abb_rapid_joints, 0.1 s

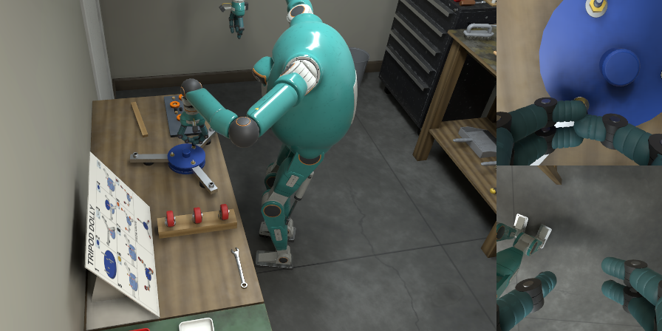R joints 70 96 -41 131 -69 96 -62, 307 -310 210, 0 0 -100, 47 -88 0, 40, tips 0 -29 145, 12 28 146, -12 28 146. L joints 51 79 -43 120 -95 90 67, 373 315 56, -1 -1 -100, 96 28 -1, 0, tips 0 5 128, 12 -3 130, -12 -4 130. Torso joints 484. Base. Camera 46 1694 1187, 6 -75 -66, -99 -13 5
T_ROB_R: MoveAbsJ [70.2,96.4,-41.1,130.8,-68.9,95.6,-62.1], vmax, fine, tool0;
T_ROB_R: g_MoveTo 39.6;
T_ROB_R: Set_thumb [0.0,-29.0,145.3];
T_ROB_R: Set_index [11.5,27.7,146.5];
T_ROB_R: Set_middle [-11.5,27.7,146.3];
T_ROB_L: MoveAbsJ [50.5,78.6,-43.5,119.6,-95.0,89.6,67.4], vmax, fine, tool0;
T_ROB_L: g_MoveTo 0.0;
T_ROB_L: Set_thumb [0.0,4.7,128.3];
T_ROB_L: Set_index [11.5,-3.0,130.2];
T_ROB_L: Set_middle [-11.5,-3.5,130.2];
Set_torso [483.5];
Set_base [0.0,0.0,0.0];

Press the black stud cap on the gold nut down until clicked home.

T_ROB_R: MoveAbsJ [70.2,96.3,-41.1,130.7,-69.0,95.7,-62.0], vmax, fine, tool0;
T_ROB_R: g_MoveTo 39.3;
T_ROB_R: Set_thumb [0.0,-29.1,145.2];
T_ROB_R: Set_index [11.5,27.5,146.4];
T_ROB_R: Set_middle [-11.5,28.3,146.3];
T_ROB_L: MoveAbsJ [50.1,78.3,-43.8,119.4,-95.7,89.1,67.3], vmax, fine, tool0;
T_ROB_L: Set_thumb [0.0,5.2,128.9];
T_ROB_L: Set_index [11.5,-2.8,129.9];
T_ROB_L: Set_middle [-11.5,-3.1,130.3];
